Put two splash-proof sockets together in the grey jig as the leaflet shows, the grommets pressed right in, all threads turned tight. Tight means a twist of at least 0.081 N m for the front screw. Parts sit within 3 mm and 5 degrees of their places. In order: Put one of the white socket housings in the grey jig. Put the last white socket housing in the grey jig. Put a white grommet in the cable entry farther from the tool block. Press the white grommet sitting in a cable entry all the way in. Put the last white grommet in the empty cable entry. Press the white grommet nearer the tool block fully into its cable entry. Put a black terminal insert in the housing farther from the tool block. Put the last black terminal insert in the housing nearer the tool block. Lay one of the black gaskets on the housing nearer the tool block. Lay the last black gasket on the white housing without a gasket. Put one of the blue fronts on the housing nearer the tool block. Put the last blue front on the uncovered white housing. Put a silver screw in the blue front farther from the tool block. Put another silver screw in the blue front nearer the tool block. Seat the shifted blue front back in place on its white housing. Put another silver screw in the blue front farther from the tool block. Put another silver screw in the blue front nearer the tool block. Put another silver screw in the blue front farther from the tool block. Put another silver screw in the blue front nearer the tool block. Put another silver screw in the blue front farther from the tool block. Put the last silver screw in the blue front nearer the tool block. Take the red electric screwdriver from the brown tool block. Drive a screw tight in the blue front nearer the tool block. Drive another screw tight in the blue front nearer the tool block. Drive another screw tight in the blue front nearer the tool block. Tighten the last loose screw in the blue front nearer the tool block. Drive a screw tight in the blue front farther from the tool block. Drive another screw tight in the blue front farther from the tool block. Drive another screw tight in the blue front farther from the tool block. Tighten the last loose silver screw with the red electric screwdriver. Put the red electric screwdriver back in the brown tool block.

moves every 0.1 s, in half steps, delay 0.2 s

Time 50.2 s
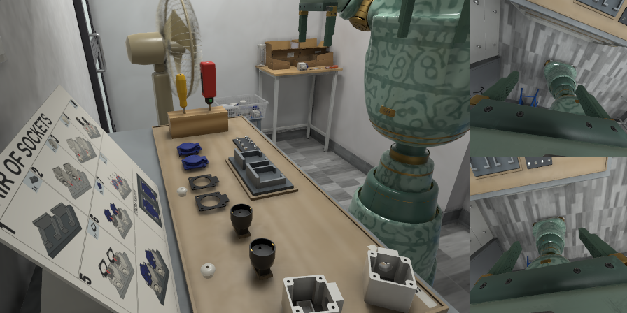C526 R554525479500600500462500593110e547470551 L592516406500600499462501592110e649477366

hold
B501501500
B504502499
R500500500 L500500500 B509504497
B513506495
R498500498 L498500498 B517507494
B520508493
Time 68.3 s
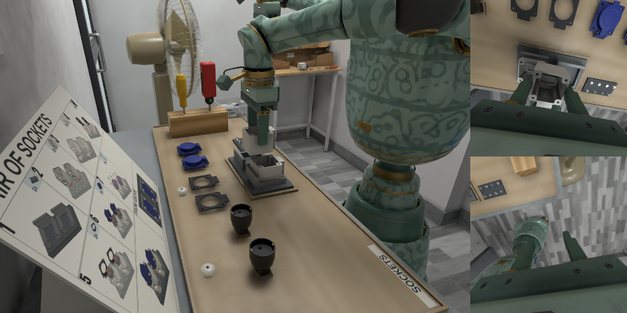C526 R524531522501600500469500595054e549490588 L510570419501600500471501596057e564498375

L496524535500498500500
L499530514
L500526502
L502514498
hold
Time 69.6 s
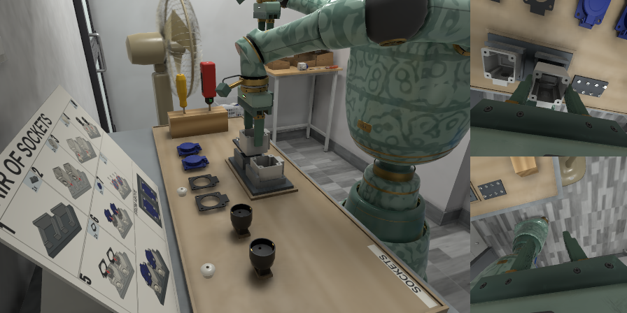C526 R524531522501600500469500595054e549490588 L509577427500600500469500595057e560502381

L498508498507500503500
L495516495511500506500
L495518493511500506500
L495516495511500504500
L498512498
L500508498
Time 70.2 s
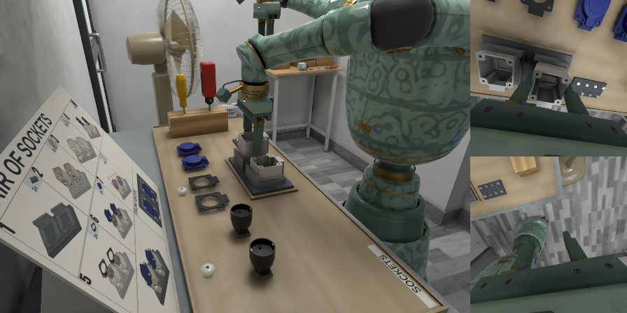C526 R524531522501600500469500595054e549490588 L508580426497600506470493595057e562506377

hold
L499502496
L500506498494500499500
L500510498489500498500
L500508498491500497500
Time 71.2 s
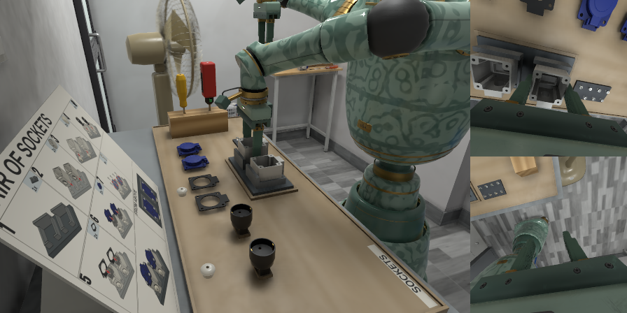C526 R524531522500600500469500595054e549490588 L508583426498600504469496595057e561507379

L500512500493500497500
L500508500
L502504500498500500500
L502502500500500500513
L500500500500500500500
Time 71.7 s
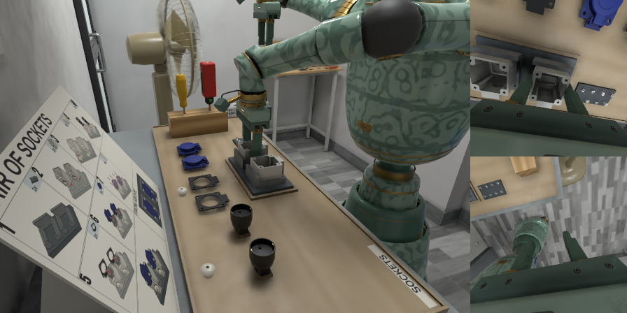C526 R524531522501600500469500595054e549490588 L508585427499600500469500595057e560508381

hold
hold
L502494500
L502472500
L501452494498504500500
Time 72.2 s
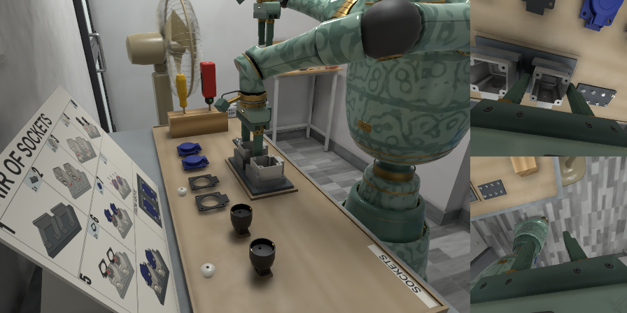C526 R524531522501600500469500595054e549490588 L508585427499600500469500595070e560508381

L491452463494528503500
L483468428489554504500e517484469
L477484405484568503500
L476496399482574503466
L478500398480574502500
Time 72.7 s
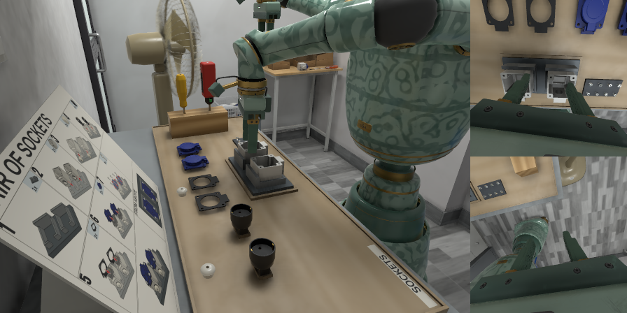C526 R524531522501600500469500595054e549490588 L505576414496600494502506600070e563504375

L478500398478574500500
L475500397477576498500
L473498397477576496500
L475498397474574492500
L478498398474572490500
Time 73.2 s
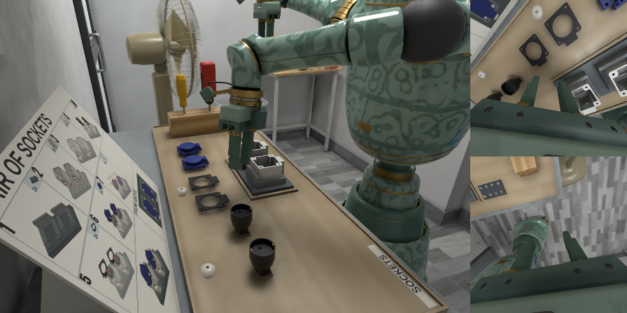C526 R524531522501600500469500595054e549490588 L499576387489597480565522573036e568509366

L476498399474572490500
L475498397474572488500
L476498399471572487500
L476500399469572485500e505508493
L474500399469570483500
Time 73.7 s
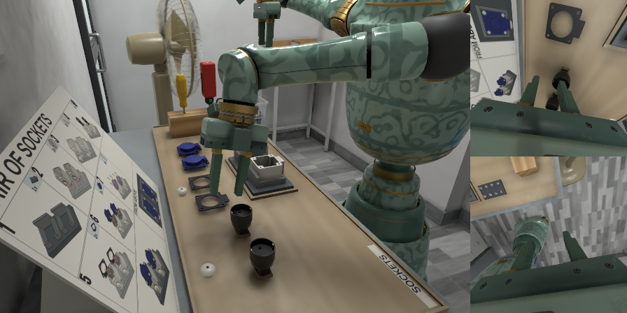C526 R524531522500600500469500595054e549490588 L493576359483593467597522512036e571514362

L475502405470566481500
L480516420475554484500
L485530440479540487500
L492540469487522494500
L497540492
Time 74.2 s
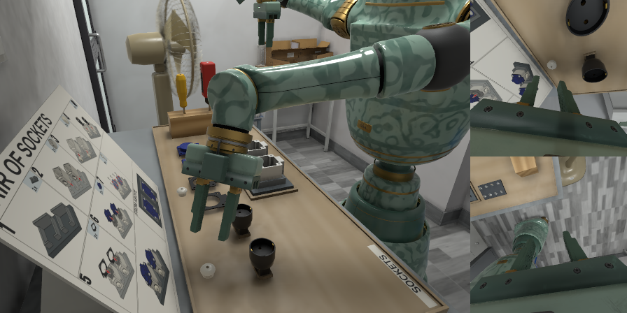C526 R524531522500600500469500595054e549490588 L487579336478587457591501458036e570518364

L498526502
L498508500500500502500
hold
L500500502
L500504502
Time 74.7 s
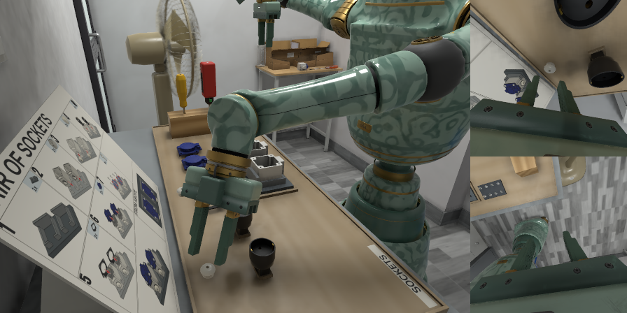C526 R524531522500600500469500595054e549490588 L487585335477587455589500454036e569521366

L498524498
L495544497
L498546498
L500534500
L500516500
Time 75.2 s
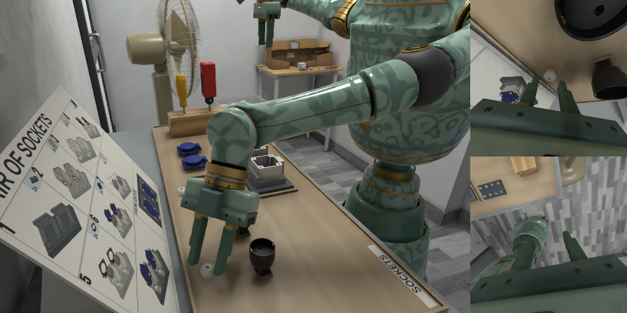C526 R524531522501600500469500595054e549490588 L486592335477587456589500454036e568526369

hold
hold
hold
L502496500
L502486500
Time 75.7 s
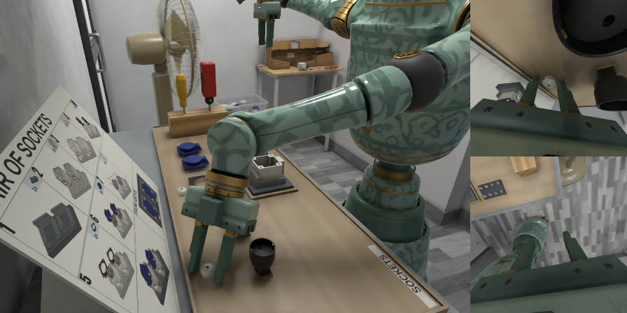C526 R524531522500600500469500595054e549490588 L486593335477586455589500454036e567527371

L500484500
L502490500500500500478
hold
hold
L500500500
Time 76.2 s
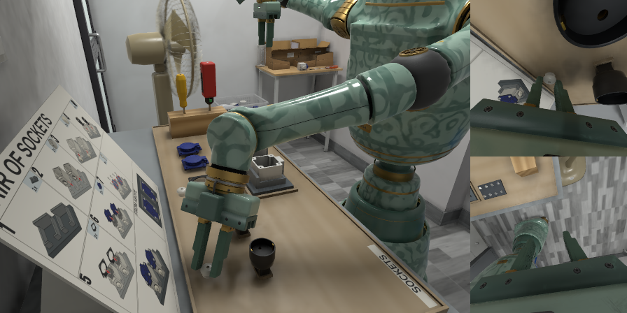C526 R524531522501600500469500595054e549490588 L486591335477586455589500454020e568526369

L500496502
L500476502
L502450500500500502496
L505426507503496506500e518452464
L513416518506486511500e527444457
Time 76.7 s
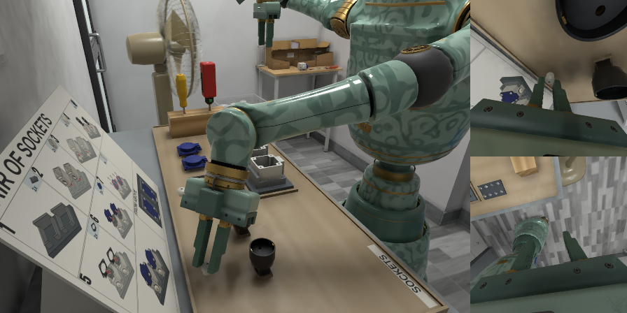C526 R524531522501600500469500595054e549490588 L486586335476586455589501454017e569523367

L525428540512472524500
L539450560519458537500
L547474571524450544500
L550490572529448546500
L548498575532450545500
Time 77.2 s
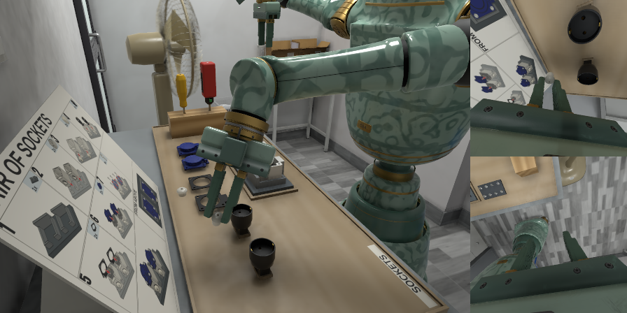C526 R524531522501600500469500595054e549490588 L493571347466584458594529482017e581512352

L548500575534450545500
L548500575534450545500
L548498575536452544500
L548498575540454544500
L550500574540454544500
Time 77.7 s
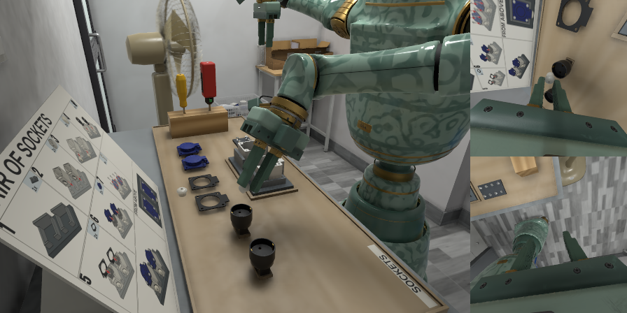C526 R524531522501600500469500595054e549490588 L506570366449577462570563534017e591515345

L550500574542456543500
L548498577544458543500
L548498575546458543500e499534506
L548498575548460540500
L548498575550462540500
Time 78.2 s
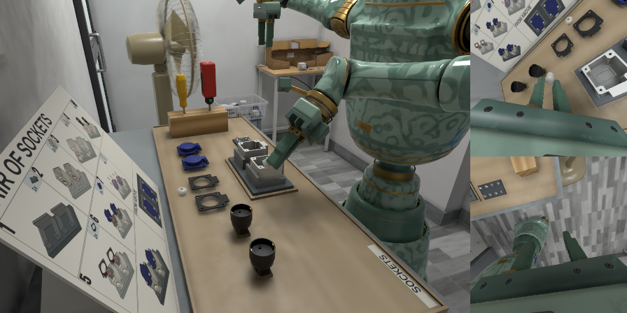C526 R524531522501600500469500595054e549490588 L518570386433567467521559578017e594522344

L548498575552464539500
L545502571552466539500
L543508568551468536500
L532520555542476529500e500572535
L521532539530484521500e505554528
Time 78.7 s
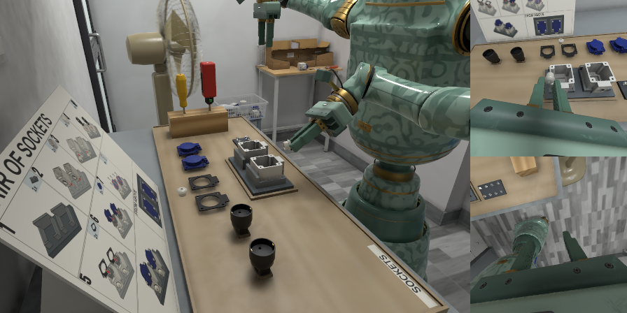C526 R524531522501600500469500595054e549490588 L530570405421555472478517596017e593540351

L508542521517490513500e505532515
L497548507
L494546499502500502500
L494540499
L498524498
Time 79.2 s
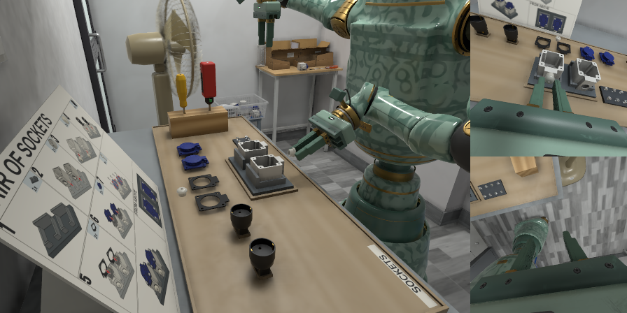C526 R524531522501600500469500595054e549490588 L532580410417549473469500595017e594548355

L500508500
hold
hold
L496508501
L492516501500498498500
L492518501
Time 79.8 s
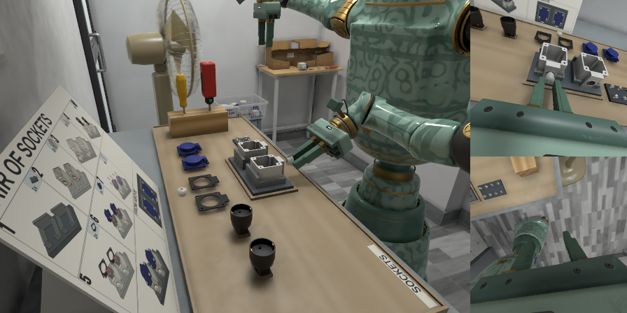C526 R524531522500600500469500595054e549490588 L531584410417550474469500595017e594549355

L496512501
L496506499
L495502497
L493498497
L491498497500500500490
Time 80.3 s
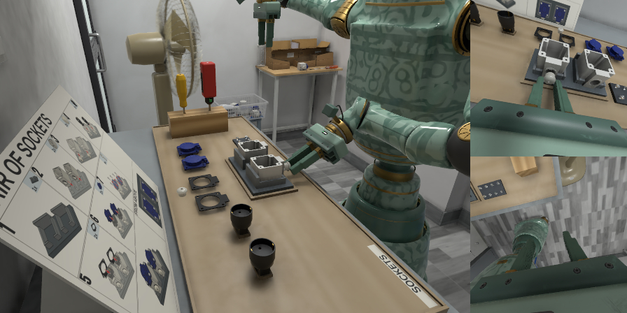C526 R524531522500600500469500595054e549490588 L529587410418550473469500595021e593550356

L489498498e492490499
L489500496e492488499
L489500496e493492497
L489498496e496494499
L491498497
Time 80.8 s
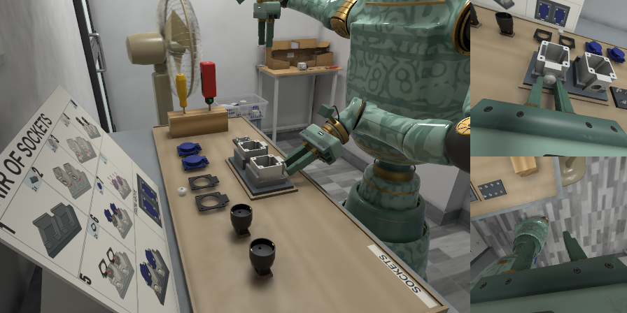C526 R524531522501600500469500595054e549490588 L527587409418550473469500595022e592548356

hold
hold
hold
L493498497500500502510
hold
hold
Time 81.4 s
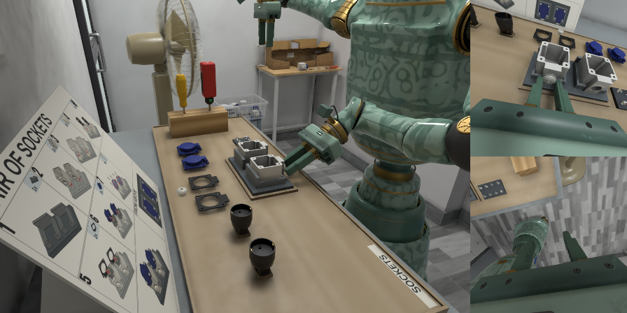C526 R524531522500600500469500595054e549490588 L526587409418550473468500595032e592547356

hold
L511500504
L526500508
L528500509
hold
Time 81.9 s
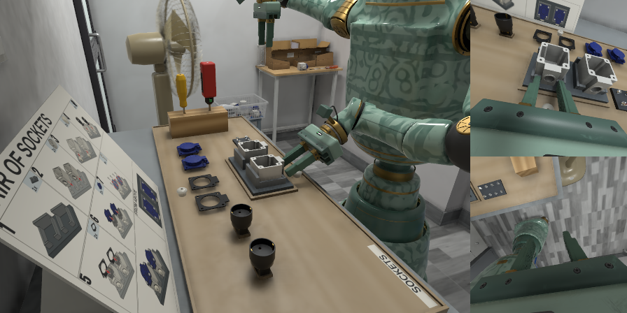C526 R524531522501600500469500595054e549490588 L528587409418550473469500595032e593549356

L504500501
hold
L502500500500500500468
hold
hold
hold
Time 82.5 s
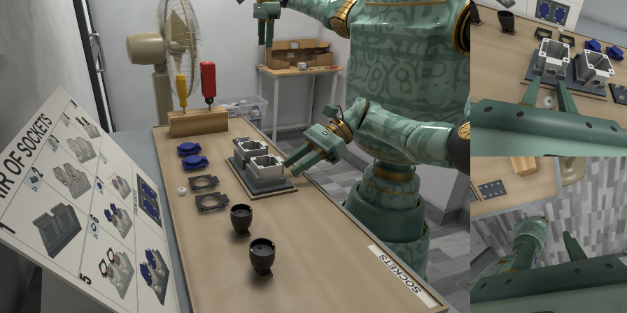C526 R524531522501600500469500595054e549490588 L530587410418550473469500595014e594550356

L496500499
L489500498
L485498497
L483498495e487488498
L485500495
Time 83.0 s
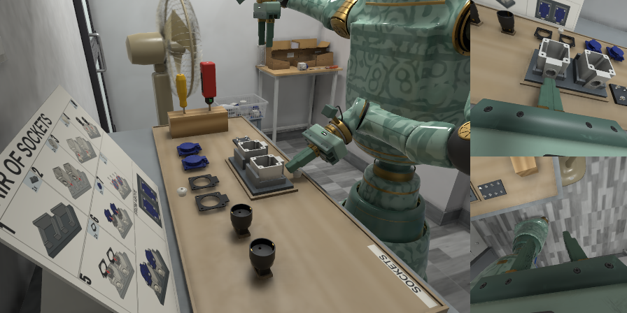C526 R524531522501600500469500595054e549490588 L528587409418550473469500595000e593549356

L487500496
L491498496
L487498494
hold
hold
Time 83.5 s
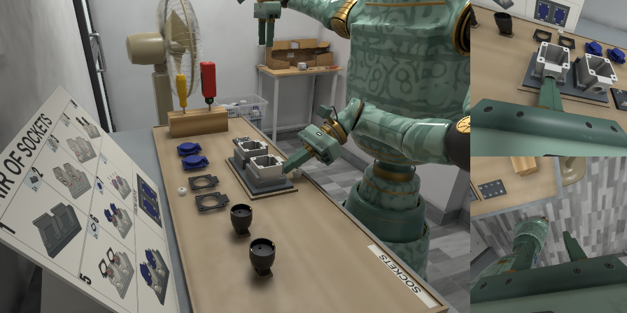C526 R524531522500600500469500595054e549490588 L526587409418551473469500595000e591547356

L489498496
L489498496498500502500
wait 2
L500498500
L513498504
L524500508
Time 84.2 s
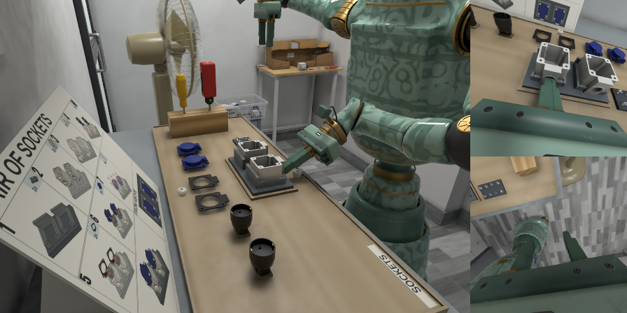C526 R524531522500600500469500595054e549490588 L526587409418550473469500595000e591547356

L530496509e509510503
L523474506e504500499
L515456505504498497500e501496496
L509466504527492491500e506490489
L507486505552484483500e513484481
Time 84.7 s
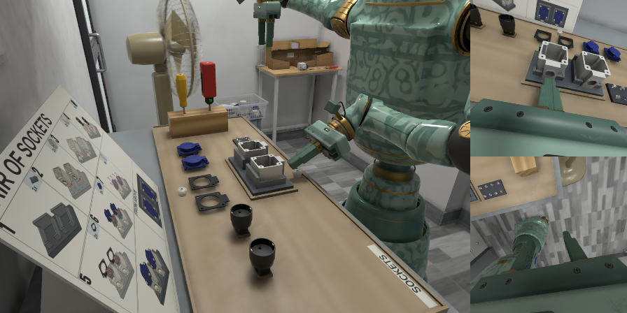C526 R524531522501600500469500595054e549490588 L531583410418551473469499595000e593549356

L505498505565478476500e518478476
L505502507566476474536
L505504507566472470500
L505504507563470468500
L505502507561468465500e513476479
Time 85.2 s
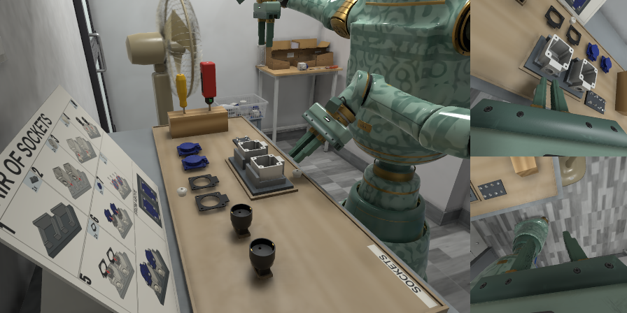C526 R524531522501600500469500595054e549490588 L533582412435576493446461575036e598544350

L507502507558468463500e509476484
L507500507556466460500
L507500507553464456500
L508500509551464454500
L508500509546464451500
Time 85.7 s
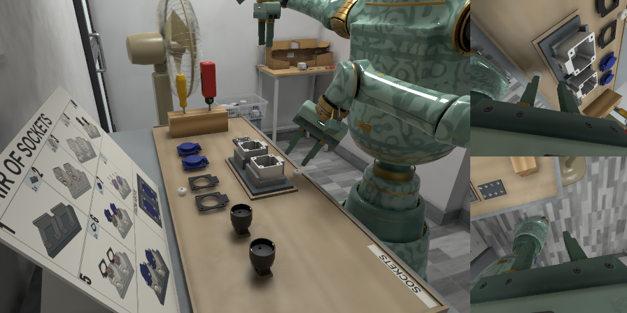C526 R524531522500600500469500595054e549490588 L534583414463590521414458528036e600539346

L507500507543464448500
L507502507538466451500
L507510505528476462500
L505518503516486477500
L502514502506494489500
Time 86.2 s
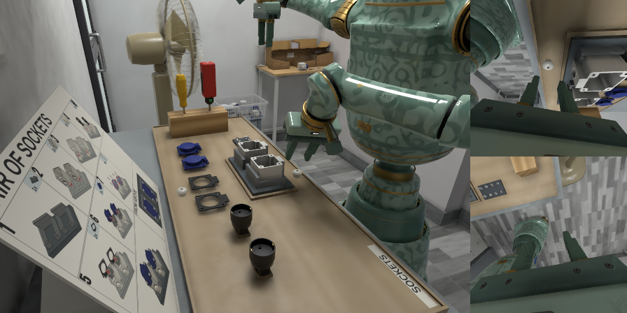C526 R524531522500600500469500595054e549490588 L536584415490588547401495489036e599538347

L502506502501498496500
L502500500
hold
L500502500
L498514500
L498528502
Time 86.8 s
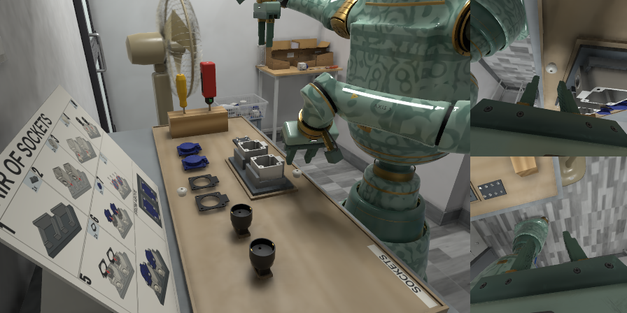C526 R524531522500600500469500595054e549490588 L536586416493587549401500486036e598539347

L500532500
L500526500
L500514500
L500504500500502502478
hold
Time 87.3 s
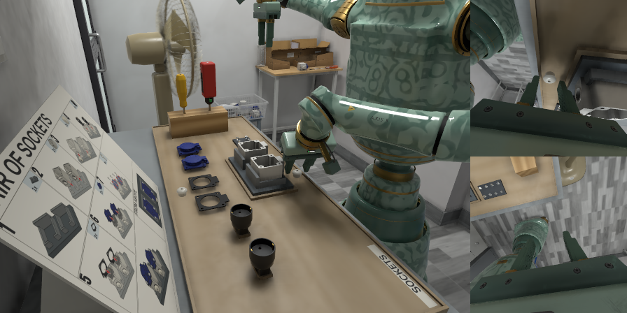C526 R524531522501600500469500595054e549490588 L536592416494587549401500486036e599542348

L502500500500500500500
hold
hold
hold
L500496500
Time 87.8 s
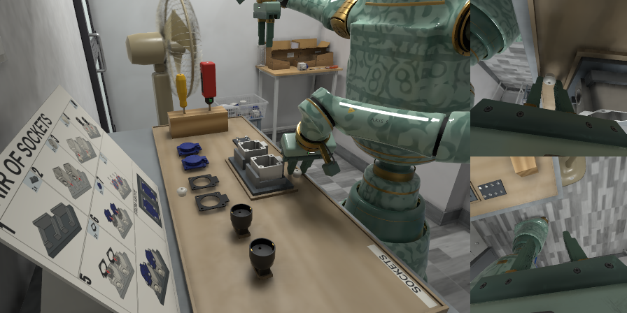C526 R524531522501600500469500595054e549490588 L536592416493587550401500487020e599542348

L500482502
L500470500499502504500
L500474498486514523496
L499488494471526542500
L497494494462534549500
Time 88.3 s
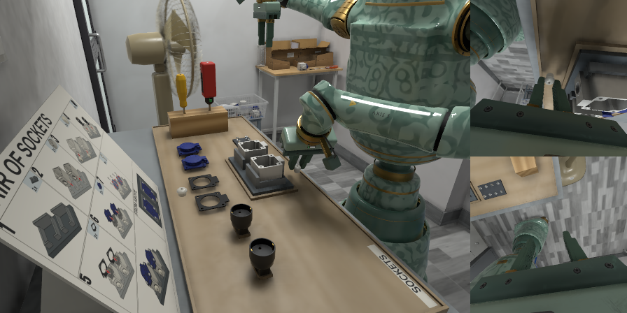C526 R524531522501600500469500595054e549490588 L536588416490588547401493491017e599540347

L497494494458536550500
L497492494454536549500
L499492494450536548500
L497490492447536546500
L497490492445536542500
